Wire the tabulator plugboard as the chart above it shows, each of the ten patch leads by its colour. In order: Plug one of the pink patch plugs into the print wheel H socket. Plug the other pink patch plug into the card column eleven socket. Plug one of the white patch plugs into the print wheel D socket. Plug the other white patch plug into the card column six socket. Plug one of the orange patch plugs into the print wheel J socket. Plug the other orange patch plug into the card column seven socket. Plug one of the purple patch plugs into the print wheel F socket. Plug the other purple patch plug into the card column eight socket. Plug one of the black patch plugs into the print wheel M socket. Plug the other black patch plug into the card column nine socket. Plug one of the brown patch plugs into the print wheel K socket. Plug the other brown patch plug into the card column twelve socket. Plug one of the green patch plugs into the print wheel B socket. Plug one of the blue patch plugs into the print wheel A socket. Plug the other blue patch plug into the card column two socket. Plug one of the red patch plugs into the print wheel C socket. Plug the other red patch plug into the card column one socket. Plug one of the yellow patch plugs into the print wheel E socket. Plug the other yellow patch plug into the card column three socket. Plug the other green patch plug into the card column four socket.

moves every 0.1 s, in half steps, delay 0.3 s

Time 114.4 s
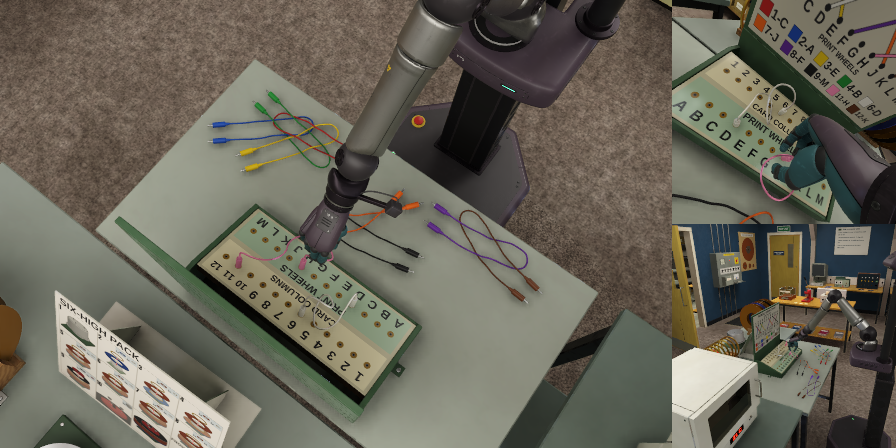C571 R498807345495600506441502419010t515529624i515565625m507544574r490540566l479539559e550683402

R567530574545586514500e579540438
R563534569541588514500e555554439
R558536564539592513500
R554538562539592513500
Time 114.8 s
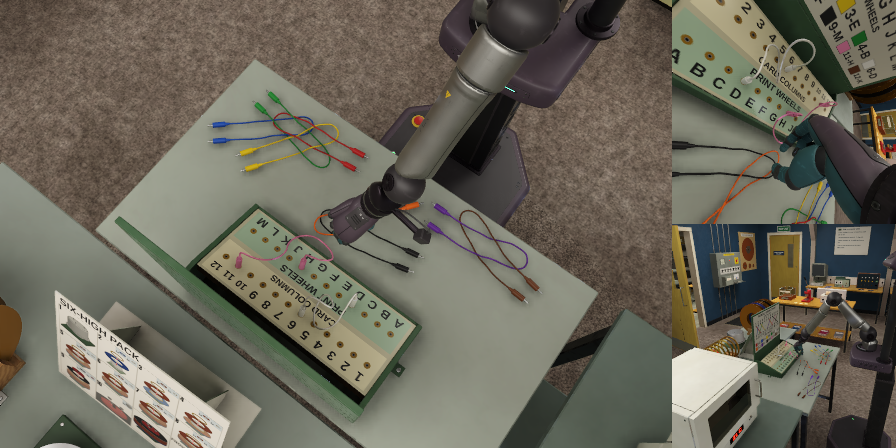C571 R510811359498592538414518452010t515529624i515565625m507544574r490540566l479539559e568685392

R551542559537594511500
R549544557535594511500
R547546555533592510500
R545550555533588510500
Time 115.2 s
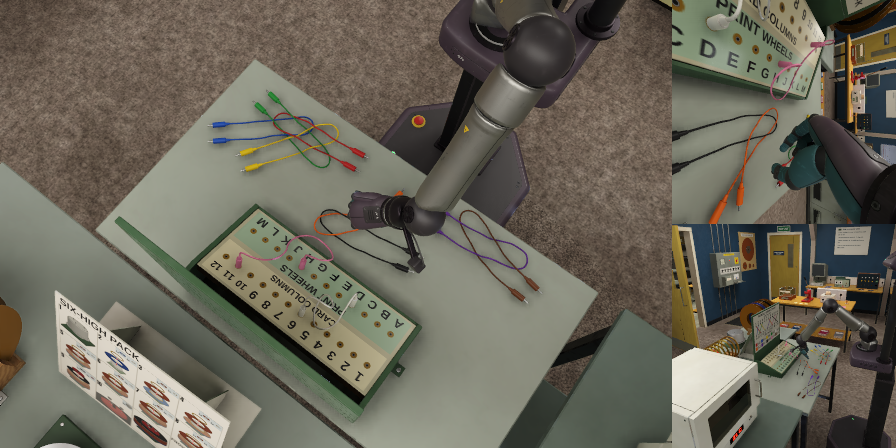C571 R519816369516583554401516504010t515529624i515565625m507544574r490540566l479539559e573696382

R542556550529576508500
R538560546522558505500
R529558536514538502500
R521548525
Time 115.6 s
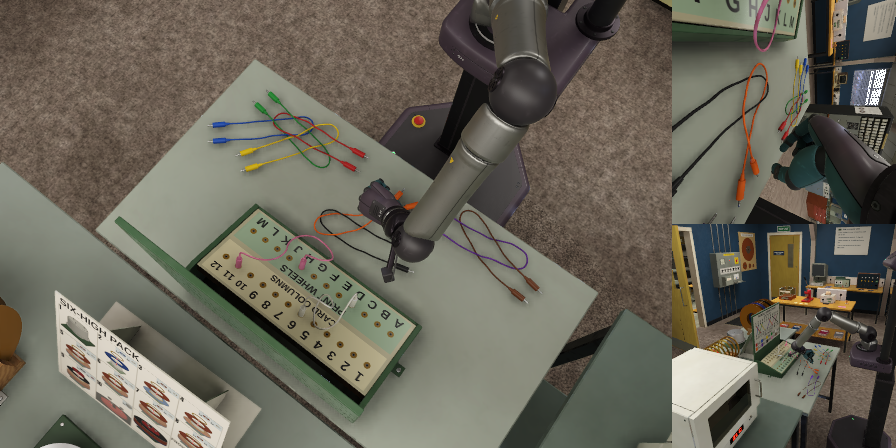C571 R527824378538575555415505553010t515529624i515565625m507544574r490540566l479539559e569711375

R510534513
hold
hold
R499500504
